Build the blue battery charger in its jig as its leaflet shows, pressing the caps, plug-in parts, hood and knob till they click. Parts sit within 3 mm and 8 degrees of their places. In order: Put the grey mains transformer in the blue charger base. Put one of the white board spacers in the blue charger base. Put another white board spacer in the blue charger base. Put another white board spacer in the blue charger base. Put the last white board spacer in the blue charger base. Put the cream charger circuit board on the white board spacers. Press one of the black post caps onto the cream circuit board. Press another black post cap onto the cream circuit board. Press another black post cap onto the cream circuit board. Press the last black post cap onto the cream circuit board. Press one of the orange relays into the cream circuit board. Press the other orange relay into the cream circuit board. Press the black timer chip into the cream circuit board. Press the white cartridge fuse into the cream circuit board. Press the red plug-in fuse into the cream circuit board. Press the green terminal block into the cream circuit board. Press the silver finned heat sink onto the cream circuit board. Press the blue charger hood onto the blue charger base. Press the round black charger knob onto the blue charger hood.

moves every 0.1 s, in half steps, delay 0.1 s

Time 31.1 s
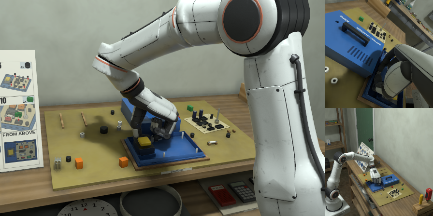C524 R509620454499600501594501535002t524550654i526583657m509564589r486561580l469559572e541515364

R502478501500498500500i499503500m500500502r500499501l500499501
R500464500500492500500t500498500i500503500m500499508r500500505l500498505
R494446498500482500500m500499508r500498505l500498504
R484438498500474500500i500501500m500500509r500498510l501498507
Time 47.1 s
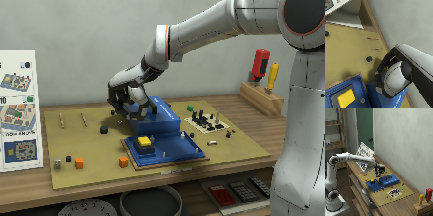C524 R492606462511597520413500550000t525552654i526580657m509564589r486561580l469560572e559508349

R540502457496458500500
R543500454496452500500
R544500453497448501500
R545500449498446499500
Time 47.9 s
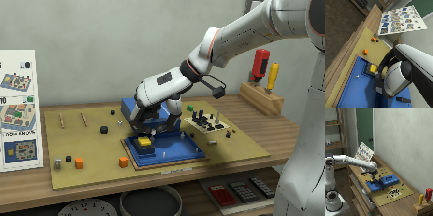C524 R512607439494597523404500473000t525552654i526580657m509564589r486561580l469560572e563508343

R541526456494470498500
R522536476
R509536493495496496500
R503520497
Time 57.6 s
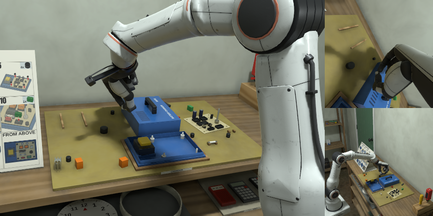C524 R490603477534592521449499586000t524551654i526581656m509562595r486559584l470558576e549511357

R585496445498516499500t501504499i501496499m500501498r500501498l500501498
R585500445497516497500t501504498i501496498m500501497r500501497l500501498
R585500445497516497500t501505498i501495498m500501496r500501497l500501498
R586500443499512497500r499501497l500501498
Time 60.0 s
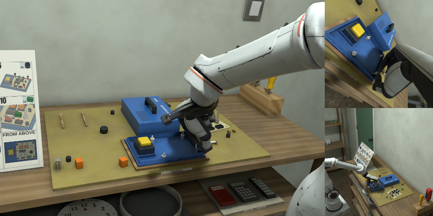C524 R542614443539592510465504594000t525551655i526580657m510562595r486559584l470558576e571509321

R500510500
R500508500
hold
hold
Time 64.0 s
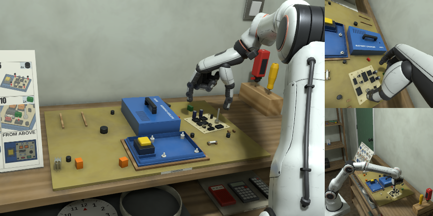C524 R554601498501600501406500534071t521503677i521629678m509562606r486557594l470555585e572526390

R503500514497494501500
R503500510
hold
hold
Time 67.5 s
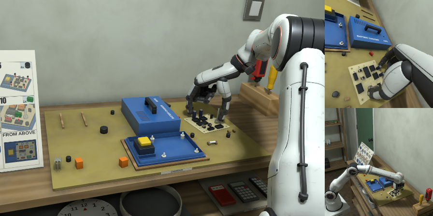C524 R554614501500600500405500532059t521511677i521620678m509562605r486557593l470555584e572529395

Rt501519499i502481499r500500496
Rm500500495r500500496l501501496
Rt501520499i501481499m500500495r500500496l501501496
Rm500500496r500500496
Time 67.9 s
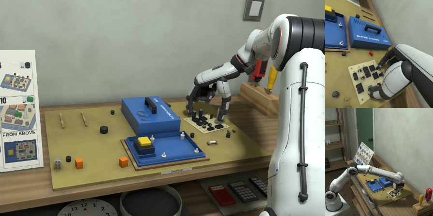C524 R554614501500600500405500532057t522513677i522619678m509562598r486557588l470556579e572529395

Rm500500496r499501496l500501497
Rm500500496r499501496l500501497
Rm500500496r500501496l500501497
R501492498m500501496r500501497l500501497
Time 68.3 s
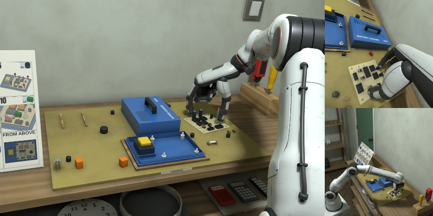C524 R554614501500600500405500532057t521513677i521619678m509562592r486558582l470558574e572529395

R501486498
R501472496m500502498r499502498l500501499
R500458496500502500500
R495436492500504500500
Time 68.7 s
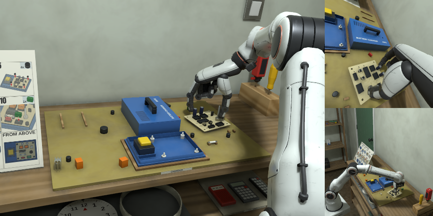C524 R554607500500600500406500533058t521513677i521619678m509564589r486559580l469559573e572528393

R489426483498504499500r500502499
R472436455498506499500
R454456429500508500500
R444476412500508500500
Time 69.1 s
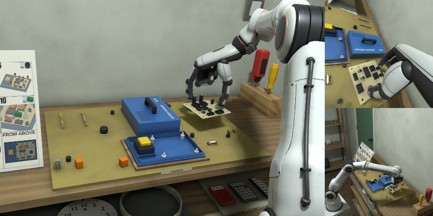C524 R548596492500600500407500537058t521513677i521619678m509564589r486561580l469559573e569520382

R443488408500508500500
R442496405498508499500
R443498408498508499500
R443502408499508502500
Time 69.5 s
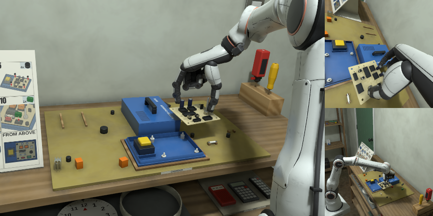C524 R536595472501600500410501544058t521513677i521619678m509564589r486561580l469559573e565511361

R444506410499508502500
R451518421497506501500
R462532438497504501500
R479540464498504499500
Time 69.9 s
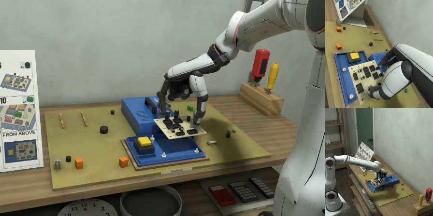C524 R525600455500600500412500548058t521513677i521619678m509564589r486561580l469559573e564508344

R493538485
R499522497499500502500
hold
hold
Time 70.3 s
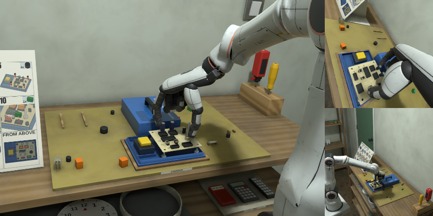C524 R524605453500600499413500549058t521513677i521619678m509564589r486561580l469559573e563508344

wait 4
R502500501
hold
hold
hold
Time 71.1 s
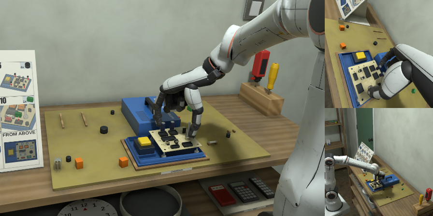C524 R524605454500600499413500549058t521513677i521619678m509564589r486561580l469559573e563508345

R501502498
R500506500497500501500
R502508501497502503500
R502508501497502503500
R502508501
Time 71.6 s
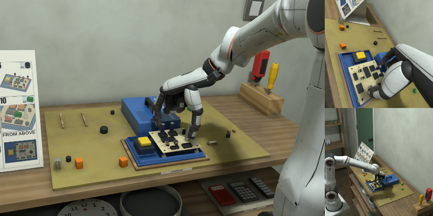C524 R524607454499600498413500550058t521513677i521619678m509564589r486561580l469559573e563508346

R500508500
R500508500
R501508498
R501508498
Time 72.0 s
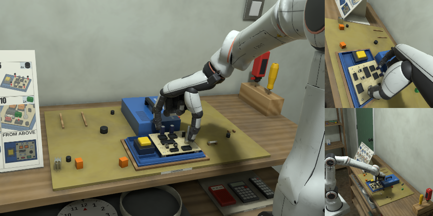C524 R524609454498600497413500550058t521513677i521619678m509564589r486561580l469559573e563508347

R501508498
R500506500t500520498
hold
hold
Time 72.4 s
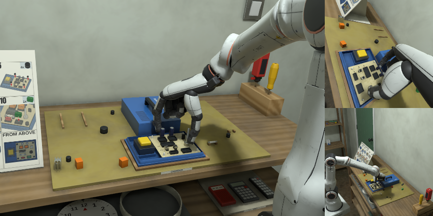C524 R524610454498600497413500550058t521513676i521619678m509564589r486561580l469559573e563508348

hold
R501500498t500515499i502485499
R501498498t500505500i501495500
Rt500499500i500501500
R500496500t500499500
Rt500498500i499502500
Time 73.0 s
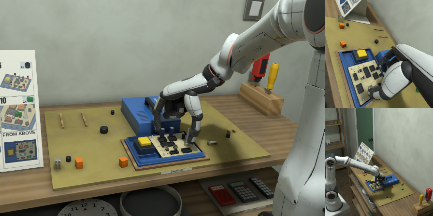C524 R524610454498600497413500550061t521510676i521621678m509564589r486561580l469559573e563508348

R500496500t500498500i500502500
R501494498t500495500i500505500m500499502r500499502l500499502
R501490498t500495500i500505500m500499508r500496505l500498505
R501480498t500497500m500499508r500497509
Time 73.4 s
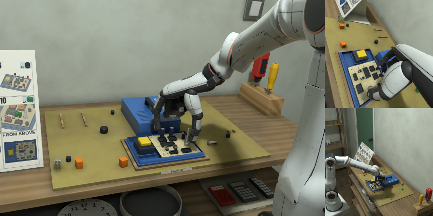C524 R524609454498600497413500550067t521506677i521626678m509563593r486559582l469558575e563508347

R500468500m500500509r500500506l501498508
R500458500m500499508r500500504
R501456498r500500503l501499505
R501470498m500500503r500500503
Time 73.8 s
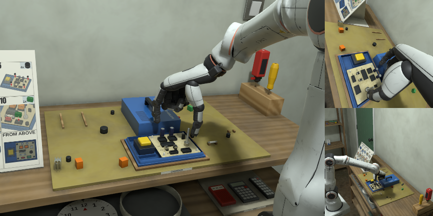C524 R524601454498600498413500550068t521505676i521627678m509562604r486557590l469555583e564508344

Rr500500503
Rm500500501r500500503
Rl500500501
R500498500t500503500i500498500
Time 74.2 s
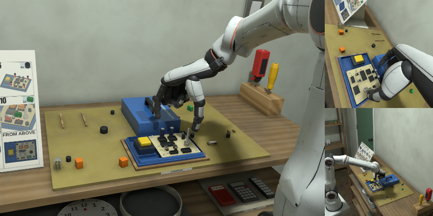C524 R524600454498600497413500550068t521505676i521627678m509562605r486558594l469555585e564508344

R499490497500502500500t500509500i500493500
R493482495501504498500t500513500i500489500
R488480493503504499500t500511500i500489500
R480486490503506499500t500510495i500489491
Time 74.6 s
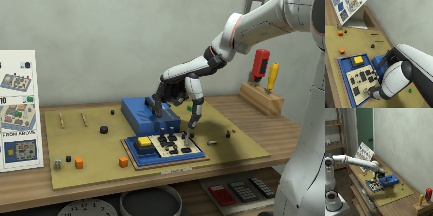C524 R522597453499600498414500552050t521517677i521616678m509562605r486558594l469555585e564508342

R470496484503510499500t500509488i501488483
R460504481503512499500t501509484i503489481
R455510478503514497500t500503491i502490488
R450510479505516498500t502505490i502490495
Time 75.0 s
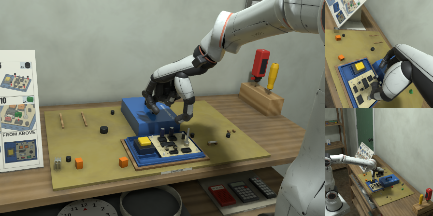C524 R514597449501600499420501559030t522529661i523599657m509562605r486558594l469555585e564508336

R447512476505516498500t502509493i501491499
R445514475505516498500t502512495i501495500
R447516476505518498500i501495500
R447514476505518498500t500505500i500495500
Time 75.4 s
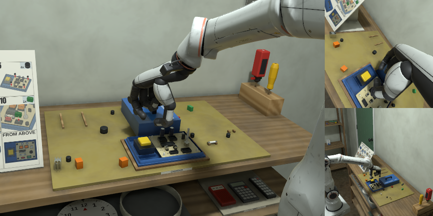C524 R501601444504600503429501571014t524541655i525590657m509562605r486558594l469555585e566508332

R447514476506518496500i500496500
R447514476504520495500t500502500
R447514476503520497500t500503500
R447514477503520497500t500504500
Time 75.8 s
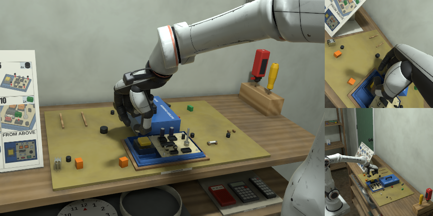C524 R491604440508600504439501579010t524543655i525587657m509562605r486558594l469555585e567508333

R447514477503520497500t500501499i500498499l501500499
R448512478506518496500t500501500i500499500l501500500
R448514478504518495500t500501499i500498499l501500499
R447514477503520497500t500501500i500501500l500500501
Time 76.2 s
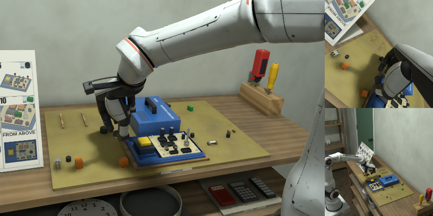C524 R478608435512599506453500588007t524546654i525586656m509562605r486558594l470555584e563508338

R447514477501518496500l500500501
R447514477502516494500l500501500
R448514478502516494500l500500499
R452514480501516496500
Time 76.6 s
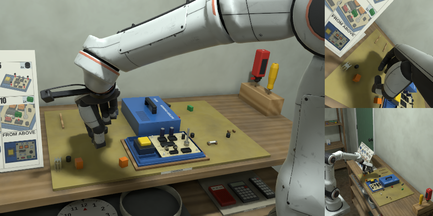C524 R468610430516598506464500593007t524546655i525587656m509562605r486558594l470556585e554508344

R458514482501514496500i500499500
R461512483501510496500
R469510486501508498500
R475510488500508500500
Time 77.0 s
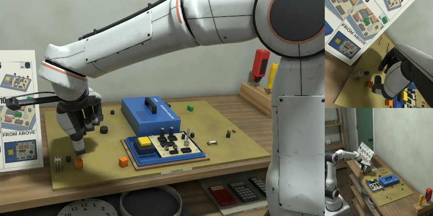C524 R459613427519598505473500596007t524546655i525587656m509562605r486558594l469555584e545510347

R479510492500506500500
R483508494501504498500
R493504495
hold
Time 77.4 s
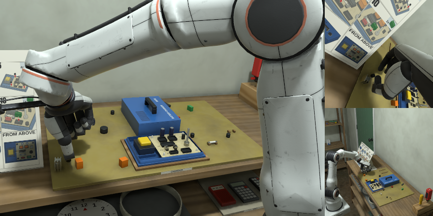C524 R455615425521598505476500597007t524546655i525587656m509562605r486558594l469555584e541511348

hold
hold
R502498501
hold
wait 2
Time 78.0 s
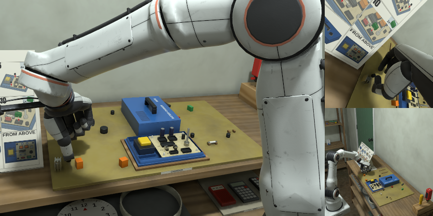C524 R455615425520598505476500597007t524546655i525587656m509562605r486558594l469555584e541511348

R504498501
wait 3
R503500499
R503504497
R503508497499502502500
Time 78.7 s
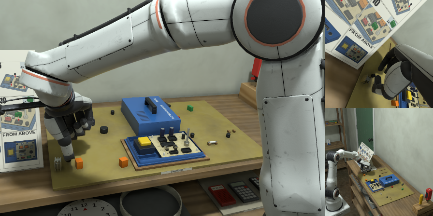C524 R456616425520598505476500597007t524546655i525587656m509562605r486558594l469555584e541511348

R505510498
R504510500
R503508499
R503510499502500501500
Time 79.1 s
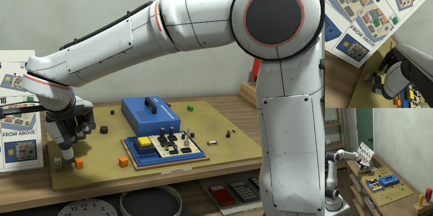C524 R456618425520598505477500597007t524546655i525587656m509562605r486558594l469555584e540512349

R502510501
R502510501
R503506499
R503502499
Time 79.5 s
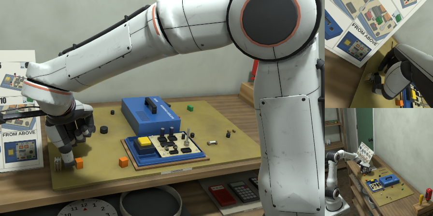C524 R456621425520598505477499597007t524546655i525587656m509562605r486558594l469555584e540512349

hold
hold
Rt500504500i500496500
Rt500505500i500495500
Ri500495500
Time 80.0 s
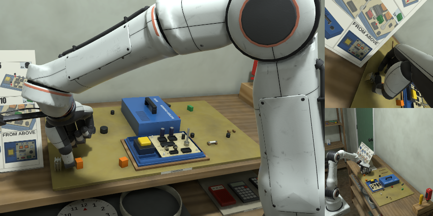C524 R456621425519598505477499597002t524549655i525584657m509562605r486558594l469555584e540512349

Rt500503500i501495500
Rt500503500i501495500
Rt500499500i500499500
Rt501501498i500498498m500500499r500500499
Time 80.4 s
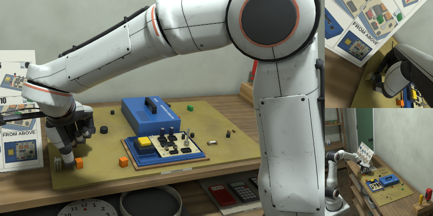C524 R456621425519598505477499597000t524551655i526580657m509562605r486558594l469555584e540512349

Rt501504498i501495497m500500496r500500496l501501497
Rt501507497i501493497m500499495l501501496
Rm500500495r500500496
Rt501507497i501493497m500500495r500500496l501501496
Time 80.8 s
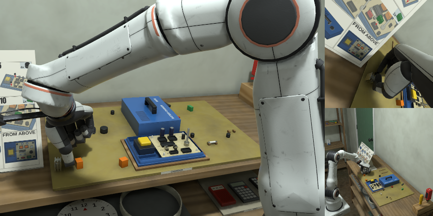C524 R456621425519598505477499597000t525552654i526579656m509561599r486558589l470556580e540512349

Rm500500496r500500496
Rm500500496r500501496l500501497
Rm500500496r499501496l500501497
Rm500500496r499501496l500501497
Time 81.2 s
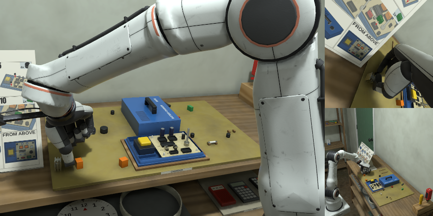C524 R456621425519598505477499597000t525552654i526579656m509562594r486558584l470558576e540512349

R503498499m500501496r499501496l500501497
R503492499
R503482499500498500500m500502498r500502498l500501498
R503468499500494500500
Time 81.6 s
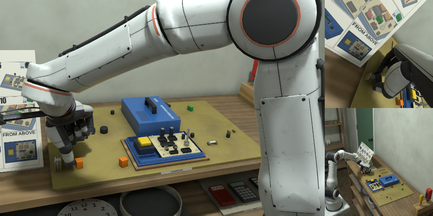C524 R456619425520598505476499597000t525552654i526579657m509563590r486559581l469559573e540512349

R507454503500486500500
R520442510500474500500
R540442519498466499500
R564460535497460501500
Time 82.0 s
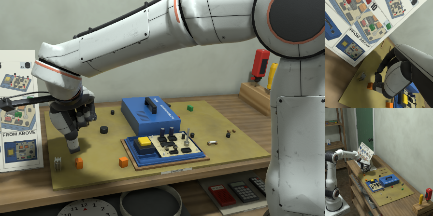C524 R460608427519598509459500591000t525552654i526578656m509564590r486560580l469560572e550509345

R577478545499456502500
R570492540499462502500
R558496533499468502500
R554498532500470500500
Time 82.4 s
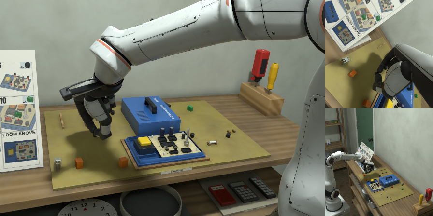C524 R476606437515598513432500573000t525552654i526578656m509564590r486560580l469560572e562508339

R551498530502472501500
R547498529500474500500
R544498525500476500500
R544498525500474500500
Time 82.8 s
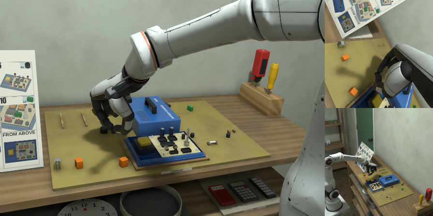C524 R485606443512598517419500558000t525552654i526578656m509564590r486560580l469560572e564508337

R546500526500474500500
R547500529500474500500
R551502528500474500500
R549500528500474500500
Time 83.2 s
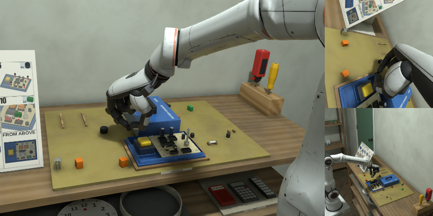C524 R494606448509598519410500543000t525552654i526578656m509564590r486560580l469560572e563508339

R554504533500472500500
R562514539498468499500
R557524535498468499500
R535532520500476500500
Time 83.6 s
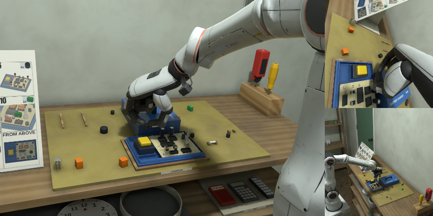C524 R507609456503598520402499519000t525552654i526578656m509564590r486560580l469560572e561508347

R516530508501486498500
R506518502
hold
hold
